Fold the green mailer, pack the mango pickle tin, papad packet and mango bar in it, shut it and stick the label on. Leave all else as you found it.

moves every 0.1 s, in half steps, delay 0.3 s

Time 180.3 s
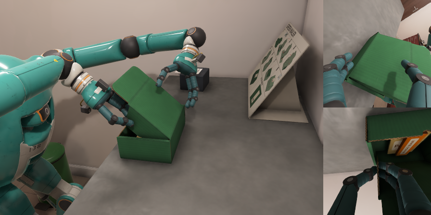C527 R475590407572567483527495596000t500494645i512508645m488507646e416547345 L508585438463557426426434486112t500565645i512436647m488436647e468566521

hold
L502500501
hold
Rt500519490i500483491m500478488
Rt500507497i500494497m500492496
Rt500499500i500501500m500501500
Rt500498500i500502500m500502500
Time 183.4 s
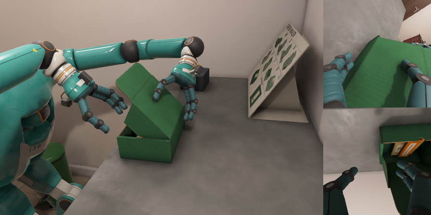C527 R464583399566573485525498597089t500446645i512553647m488552647e405544337 L506591429465557426426435485112t500565645i512436647m488436647e468568518

R510408540500484542500 L491508505502502492500
R517444574501490531500 L490506502502502492500t500499501
R521480598501496518500e571466584 L490506502503504495500e498490510
R525500608499500511500e563472587
R527506609501500507500
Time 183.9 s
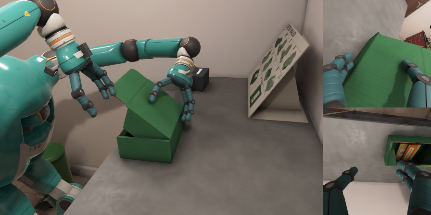C527 R462564394537593492514503599089t500446645i512553647m488552647e403537340 L503592430466560428422439486113t500566645i512436647m488436647e468568522

R527510609503500508500
R524508601504500506500
R513504561501500503500 L500500500499500497500
R504502520
L498500499t500500499
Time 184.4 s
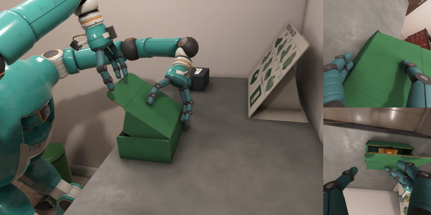C527 R469563422525597494512503599089t500446645i512553647m488552647e421531364 L502593430466562429421441487112t500565646i512436647m488436647e468567522

hold
hold
hold
R482524505501500503500
R465550508501500507500e499512482
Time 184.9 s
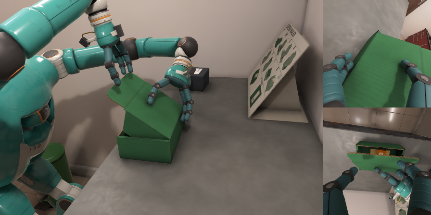C527 R471563430524597494512503599089t500446645i512553647m488552647e424531371 L502593430466561429420441487112t500565645i512436647m488436647e468567523

R459562508502500510500
R461564508503500512500
R468568507503500512500
R472570507503500512500
R478570505502500514500m500501500e511530490
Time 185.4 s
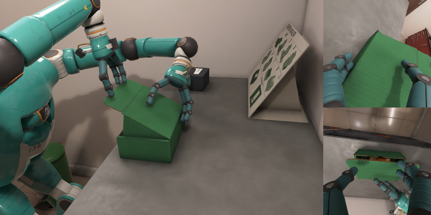C527 R463574432519598496512502599090t500446645i512553647m488552647e425533368 L502593430467562429420442487112t500565645i512436647m488436647e468567523

R483570503503500512500e512532492
R490562502503500508500e510530492
R493552501e507522494
R497546501
R503544499
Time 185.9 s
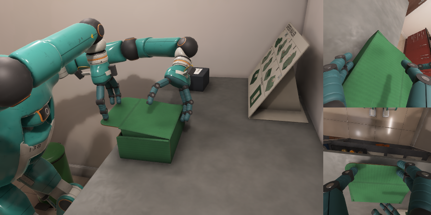C527 R457593433508600498512501599090t500446645i512553647m488553647e428542365 L502593430467562429420442487112t500565645i512436647m488436647e468567523

R508540497
R512542497501500503500
R511542496
R508542497503500503500
R507540499503498503500
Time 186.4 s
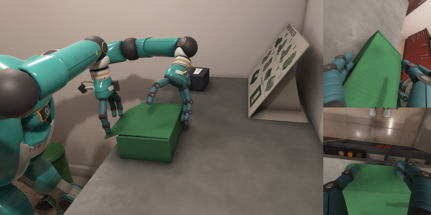C527 R458605433507600498512501599091t500445645i512553647m488553647e430548364 L502593430467562429420442487112t500565645i512436647m488436647e468567523

R507538499503498503500
R505522498
R503508499502500501500 Lm500503501
R503500499m500499500
Lm500504501
